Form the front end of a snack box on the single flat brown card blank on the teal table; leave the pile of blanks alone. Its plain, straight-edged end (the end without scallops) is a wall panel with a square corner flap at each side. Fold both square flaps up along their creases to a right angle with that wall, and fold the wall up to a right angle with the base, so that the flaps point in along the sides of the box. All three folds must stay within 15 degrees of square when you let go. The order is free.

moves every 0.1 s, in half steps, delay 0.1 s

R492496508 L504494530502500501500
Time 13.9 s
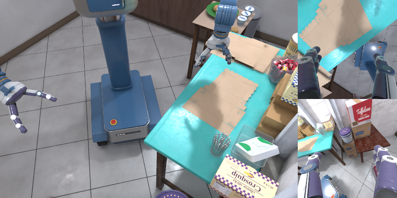C552 R396665363575547453438523425126t500425646i512574647m488574647e333575445 L568674437500600500401500483126t500575645i512426647m488426647e583602520

R484500506 L502494529
R487498505502502501500
hold
hold
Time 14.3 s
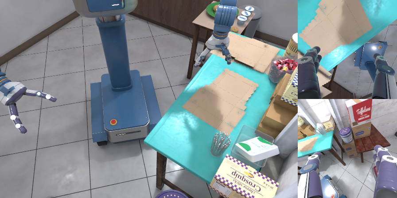C552 R394665363574548453438524425126t500425646i512574647m488574647e334575445 L568673437501600501401501483126t500575645i512426647m488426647e582591517

hold
R492496508 L506494531
hold
hold
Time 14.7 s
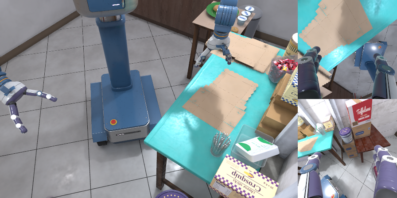C552 R395665363574548453438524425126t500425646i512574647m488574647e333574445 L568674437500600501401500483126t500575645i512426647m488426647e582591517

L504494530500502500500t500499500i500501500m500501500
L504492521494514493500t500498501
L500488511486530483500t500495502i500504502m500504502
L495486496479550473500t500495500i500505500m500505500
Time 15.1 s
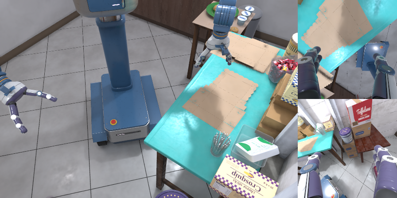C552 R395665363574548453438524425126t500425646i512574647m488574647e333574445 L568673435504600498401504489126t500574646i512427647m488427647e582591517

L492484483477564468500t500491499i500510500m500510500
L487484475477570468500t500491499i500509499m500509499
L481484468478572471500t500491499i500510499m500510499
L477484462479574473500t500493499i500510499m500510499
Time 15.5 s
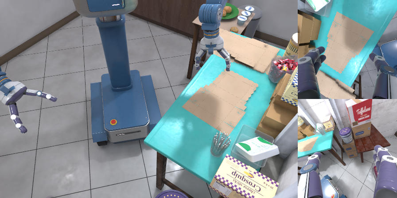C552 R395665363574548453438524425126t500425646i512574647m488574647e333574445 L565671426520595476409527531108t500563646i512438647m488438647e581585514

L475484457478576475500t500494500i500508500m500508500
L471484450475576476500t500494500i500505500m500505500
L469482447474574480500t500493500i500510500m500510500
L468480449471574481500t500493500i500510499m500510499
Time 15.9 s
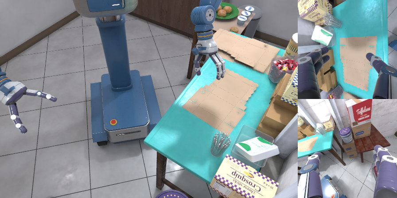C552 R395665363574548453438524425126t500425646i512574647m488574647e333574445 L558668412517585451444549566091t500555646i512447647m488447647e578575508

L472480453469572480500t500492500i500509497m500509497
L479480467472562484500t500492498i500505496m500505496
L486482483478552486500t500493495i500506493m500506493
L498484499486530492500t500493493
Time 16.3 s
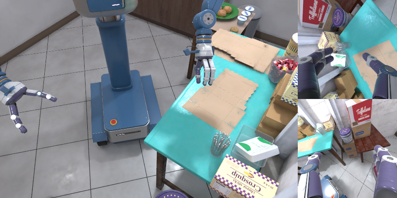C552 R395665363574548453438524425126t500425646i512574647m488574647e333574445 L550665400498573432486568572069t500545645i512459643m488459643e577574504

Lt500500501i500504496m500504496
Lt500497504i500504499m500504499
Lt500498497i500499500m500499500
Lt500496498i500501500m500501500
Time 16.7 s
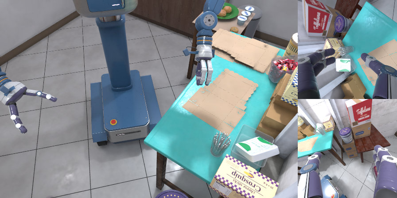C552 R395665363574548453438524425126t500425646i512574647m488574647e333574445 L548665398494571429494570571060t500541644i512464638m488464638e577574503

Lt500495497i500502499m500502499
L512486518499502497500t500500498i500499500m500499500
L503480514498516490500t500502497i500498500m500498500
L489472506494540478500t500502498
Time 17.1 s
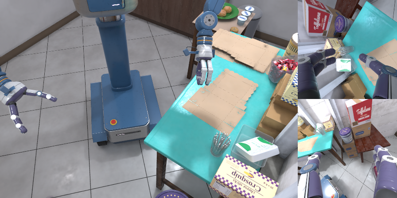C552 R395665363574548453438524425126t500425646i512574647m488574647e333574445 L548665398494570429497571571056t500537639i512464638m488464638e577574503

L473464501494568463500
L456464505495592446500
L451440503486616446500
L442452538500642441500
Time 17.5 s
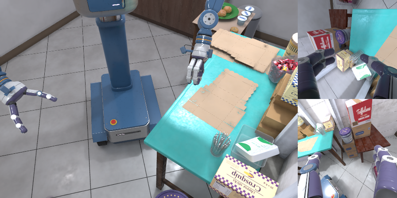C552 R395665363574548453438524425126t500425646i512574647m488574647e333574445 L539660394478572434552566554059t500539638i512463638m488463638e571564496

L478482575517644422500
L531502590527632409500
L554492576531612420500
L556478562532596436500
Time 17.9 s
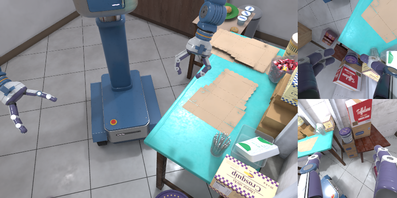C552 R395665363574548453438524425126t500425646i512574647m488574647e333574445 L537658405476593473596518478059t500539638i512463638m488463638e557549487

L546472544530576452500
L538474532524554465500
L522484520514528482500
hold
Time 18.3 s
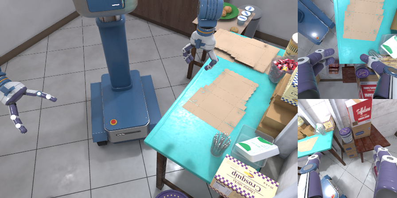C552 R395665363574548453438524425126t500425646i512574647m488574647e333574445 L546653413500600498576498435059t500539638i512463638m488463638e544541482

L505498509
hold
hold
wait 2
L502498510
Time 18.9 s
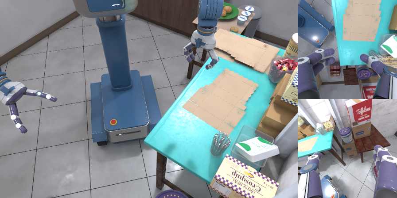C552 R395665363574548453438524425126t500425646i512574647m488574647e333574445 L546653413501600499575498434059t500539638i512463638m488463638e543541481

L502496512
L502496510
L503498508501500498500
hold
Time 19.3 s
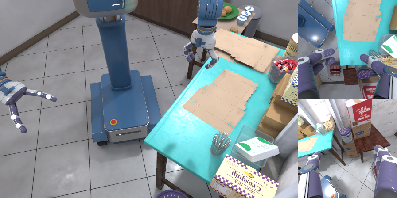C552 R395665363574548453438524425126t500425646i512574647m488574647e333574445 L546652414501600499575498434059t500539638i512463638m488463638e544541482

hold
R492498508 L503500508
R492506508e542506459 L503508508e485524459
R492516508e542516459 L503516508e485534459
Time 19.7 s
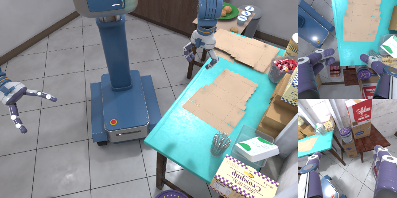C552 R395665363574548453438524425126t500425646i512574647m488574647e333575445 L546653414502600499575498434059t500539638i512463638m488463638e543541481

R493524506e541526461 L501526507e485544459
R493530506e541532461 L502534505e485550459
R493540506e543538457 L501542507e486556457
R493546506e544542454 L503548508e487560455
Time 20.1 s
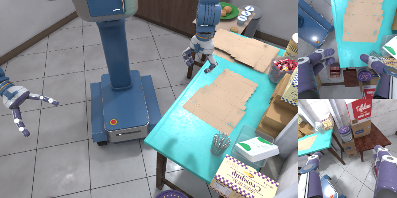C552 R395672363574548453438524425126t500425646i512574647m488574647e334580444 L546660414501600499575498434059t500539638i512463638m488463638e543546481

R493550506e544544454 L503552508e488562453
R493546506e543544457 L504548506e487560455
R493540506e539542460 L502540505e485556459
R492538508e538542462 L501540507e484556461
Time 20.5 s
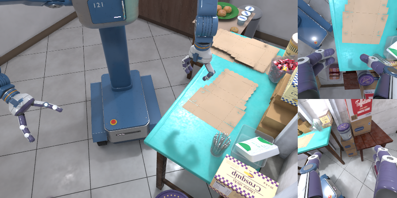C552 R395683363574548453438524425126t500425646i512574647m488574647e335590443 L546671414501600499575498434059t500539638i512463638m488463638e543556480

R493536506e538540464 L501536507e486556461
R493538506e538542464 L503540508e486558461
R495540507e538542462 L503542508e486558461
R495538507e538542464 L501542507e486556461
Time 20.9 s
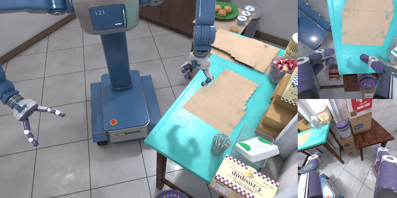C552 R395692363574548453438524425126t500425646i512574647m488574647e335599443 L546679414502600499575498434059t500539638i512463638m488463638e543565480

R495538507e538542462 L502540505e486556461
R493538506e538542464 L502538505e486556461
R493540506e538542462 L501540507e486556461
R494538504e538542464 L501540507e488556462
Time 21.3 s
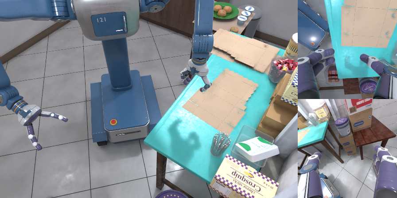C552 R395701363574548453438524425126t500425646i512574647m488574647e335608443 L546688414501600499575498434059t500539638i512463638m488463638e543574480

R496536505e535542465 L501540507e487556464
R495538507e534544467 L502540505e487558464
R495540507e535544465 L502542505e488558462
R493540506e535544465 L501542507e488558462
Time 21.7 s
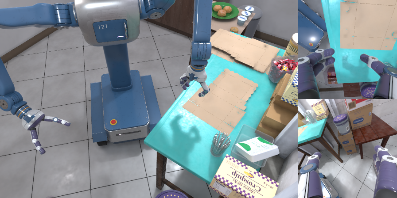C552 R395710363574548453438524425126t500425646i512574647m488574647e335617443 L546697414501600499575498434059t500539638i512463638m488463638e543583480

R494538504e535542465 L501540507e489556465
R496540505e535544465 L502542505e489556465
R495540507e535544465 L502542505e487558464
R495540507e534544467 L502540505e487556464
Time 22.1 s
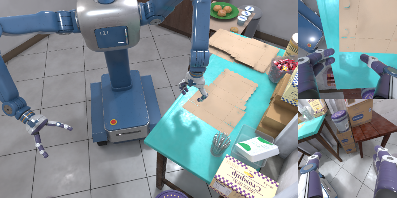C552 R395719363574548453438524425126t500425646i512574647m488574647e336626442 L546707414501600499575498434059t500539638i512463638m488463638e543592480

R496540505e535542465 L501540507e489556465
R496538505e535542465 L501540507e489556465
R496536505e531542468 L502540505e489556465
R496530505e529540473 L502532505e488552468
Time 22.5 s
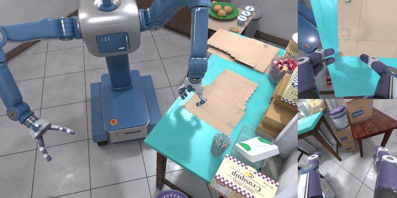C552 R395728363574548453438524425126t500425646i512574647m488574647e336635442 L546715414501600499575498434059t500539638i512463638m488463638e543601480

R495522507e526534476 L502524505e487546470
R493512506e527522473 L501514507e488534468
hold
hold
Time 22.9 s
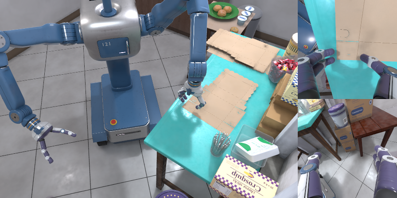C552 R395733363574548453438524425126t500425646i512574647m488574647e335641443 L546720414502600499575498434059t500539638i512463638m488463638e543608481

hold
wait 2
L502500505
L502504505
L502508505499500502500
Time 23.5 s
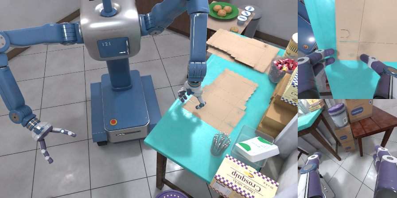C552 R395733363574548453438524426126t500425646i512574647m488574647e335641443 L546720414502600499575498434059t500539638i512463638m488463638e543608480

L502510505
L502510505
L501510507
L501512507
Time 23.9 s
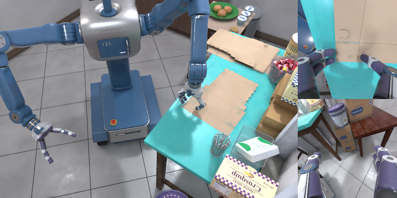C552 R395733363574548453438524426126t500425646i512574647m488574647e335641443 L546723414501600499575499434059t500539638i512463638m488463638e544609480

L501512507
L502510505
L502510505
R498496505 L499498506t500501500
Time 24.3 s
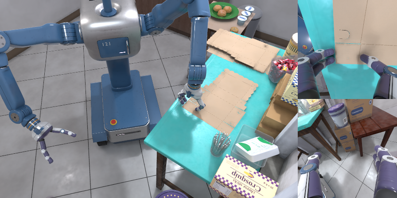C552 R395733363574548453438524426126t500425646i512574647m488574647e335641443 L546725414501600498575498434059t500538637i512463638m488463638e544610478

hold
L502498505
hold
hold
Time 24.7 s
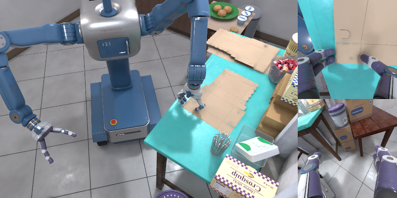C552 R395733363574548453438524426126t500425646i512574647m488574647e335641443 L546724414501600499575499434060t500539637i512462638m488463638e544610478

hold
L504504506
L504508506501500498500t500498498i500502497m500502497
L504512506t500498500i500501500m500501500
L504516506t500495499i500503500m500503500
L503516508t500493499i500505500m500505500
